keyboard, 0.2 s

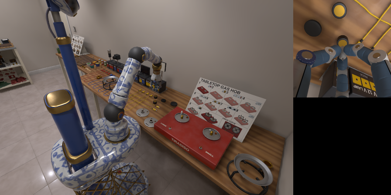R 86 615 1055, 0 100 1, -74 -1 67, 6, tips 0 -10 146, 10 6 146, -10 6 146. Base. Camera 731, 1 56 83, 100 -1 0

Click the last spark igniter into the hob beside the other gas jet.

> d43 s36 x6
